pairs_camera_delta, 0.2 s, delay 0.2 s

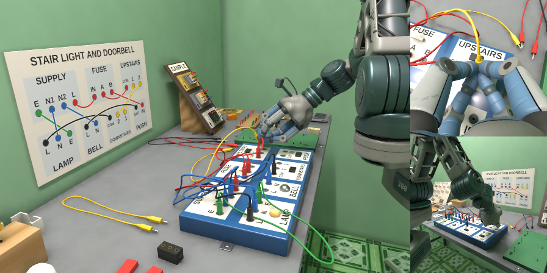R 177 0 911, -72 64 28, 54 26 80, 1, tips 0 -12 158, 13 0 159, 0 8 156, -9 0 157. Base. Camera 396, -5 -94 -33

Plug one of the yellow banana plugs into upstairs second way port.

position x=+5 y=+6 z=+16 rotation rx=+0.0 ry=+0.0 rz=-0.1 grip=-1 thumb thumb_x=+0 thumb_y=+17 thumb_z=-9 index index_x=-26 index_y=+0 index_z=-16 middle middle_x=+0 middle_y=-20 middle_z=-12 ring ring_x=+21 ring_y=+0 ring_z=-13
